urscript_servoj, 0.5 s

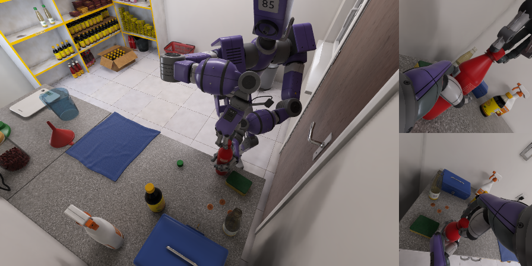R joints -26 115 69 119 73 -105 106, 469 -338 1081, 1 2 -100, 50 -87 -1, 20, tips 15 28 124, 24 65 126, 6 63 125, -10 43 56. L joints 77 -15 -85 74 -30 -46 165, 476 -375 967, 19 -97 -13, -98 -20 0, 14, tips 15 -30 122, 22 -66 124, 4 -52 124, -12 -58 120. Torso joints 409. Camera 841 -563 1632, -62 20 -76, 30 95 0
servoj([-0.4604, 2.0003, 1.1968, 2.0784, 1.2715, -1.8247, 1.8547]) # right
rq_move(201) # right
set_thumb([0.015, 0.028, 0.124]) # right
set_index([0.024, 0.065, 0.126]) # right
set_middle([0.006, 0.063, 0.125]) # right
set_ring([-0.010, 0.043, 0.056]) # right
servoj([1.3507, -0.2687, -1.4827, 1.2870, -0.5306, -0.7953, 2.8784]) # left
rq_move(218) # left
set_thumb([0.015, -0.030, 0.122]) # left
set_index([0.022, -0.066, 0.124]) # left
set_middle([0.004, -0.052, 0.124]) # left
set_ring([-0.012, -0.058, 0.120]) # left
set_torso([0.409])

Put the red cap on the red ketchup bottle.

servoj([-0.3122, 2.4068, 0.7758, 1.6667, 1.8166, -1.9116, 2.6488]) # right
rq_move(240) # right
set_thumb([0.018, 0.043, 0.120]) # right
set_index([0.023, 0.056, 0.123]) # right
set_middle([0.006, 0.057, 0.123]) # right
servoj([1.3513, -0.2706, -1.4840, 1.2827, -0.5269, -0.7943, 2.8757]) # left
rq_move(255) # left
set_thumb([0.015, -0.044, 0.119]) # left
set_index([0.022, -0.062, 0.123]) # left
set_middle([0.005, -0.048, 0.122]) # left
set_ring([-0.012, -0.056, 0.119]) # left
